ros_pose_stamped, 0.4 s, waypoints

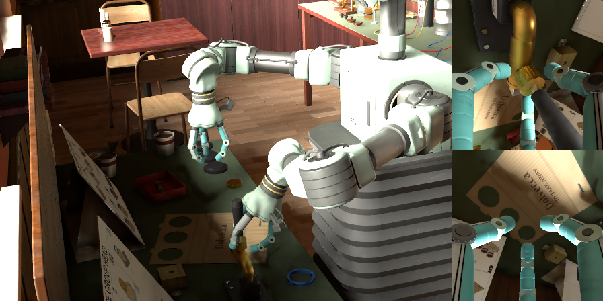R 456 -185 230, 0 0 -100, -2 100 0, 36, tips 0 -26 146, 22 13 147, -22 13 146. L 449 102 122, 46 -19 -87, 73 64 25, 46, tips 0 31 147, 27 -15 146, -27 -15 147. Base. Camera 787 1545 952, -20 -91 -37, -97 24 -7
right_pose: {position: {x: 0.4562, y: -0.1850, z: 0.2301}, orientation: {x: 0.009, y: -1.000, z: 0.000, w: 0.002}}
right_gripper: {position: 0.0356}
right_thumb: {thumb_x: 0.0000, thumb_y: -0.0259, thumb_z: 0.1461}
right_index: {index_x: 0.0221, index_y: 0.0128, index_z: 0.1467}
right_middle: {middle_x: -0.0225, middle_y: 0.0128, middle_z: 0.1462}
left_pose: {position: {x: 0.4486, y: 0.1015, z: 0.1219}, orientation: {x: 0.426, y: 0.867, z: 0.018, w: 0.257}}
left_gripper: {position: 0.0458}
left_thumb: {thumb_x: 0.0000, thumb_y: 0.0310, thumb_z: 0.1468}
left_index: {index_x: 0.0267, index_y: -0.0155, index_z: 0.1465}
left_middle: {middle_x: -0.0268, middle_y: -0.0153, middle_z: 0.1470}
base: {forward: 0.0000, left: 0.0000, turn_left: 0.000}

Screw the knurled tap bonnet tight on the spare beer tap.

right_pose: {position: {x: 0.4561, y: -0.1850, z: 0.2301}, orientation: {x: 0.009, y: -1.000, z: 0.001, w: 0.002}}
right_gripper: {position: 0.0357}
right_thumb: {thumb_x: 0.0000, thumb_y: -0.0260, thumb_z: 0.1461}
right_index: {index_x: 0.0222, index_y: 0.0130, index_z: 0.1466}
right_middle: {middle_x: -0.0225, middle_y: 0.0129, middle_z: 0.1462}
left_pose: {position: {x: 0.4488, y: 0.1011, z: 0.1217}, orientation: {x: 0.426, y: 0.867, z: 0.018, w: 0.257}}
left_gripper: {position: 0.0284}
left_thumb: {thumb_x: 0.0000, thumb_y: 0.0206, thumb_z: 0.1468}
left_index: {index_x: 0.0185, index_y: -0.0099, index_z: 0.1467}
left_middle: {middle_x: -0.0187, middle_y: -0.0105, middle_z: 0.1470}
base: {forward: 0.0000, left: 0.0001, turn_left: 0.000}
